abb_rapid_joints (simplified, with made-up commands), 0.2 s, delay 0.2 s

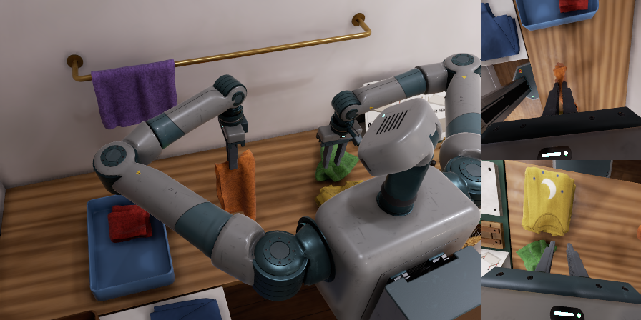R joints 94 46 -105 127 -99 78 -89, 494 -211 1004, 5 0 -100, 17 98 1, 30. L joints 91 34 -82 113 98 -99 -21, 527 136 1126, -5 1 -100, 98 -18 -6, 8. Torso joints 807. Base. Camera -296 489 2099, 62 -29 -73, -42 -91 0
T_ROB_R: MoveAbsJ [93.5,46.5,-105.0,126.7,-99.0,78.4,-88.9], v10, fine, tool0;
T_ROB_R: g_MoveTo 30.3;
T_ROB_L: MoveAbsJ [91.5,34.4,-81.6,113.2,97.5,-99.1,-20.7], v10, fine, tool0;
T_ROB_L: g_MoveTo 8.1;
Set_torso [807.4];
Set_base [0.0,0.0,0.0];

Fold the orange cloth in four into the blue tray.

T_ROB_L: MoveAbsJ [92.8,40.7,-80.0,110.5,98.7,-101.7,-29.2], v200, fine, tool0;
T_ROB_L: g_MoveTo 5.9;
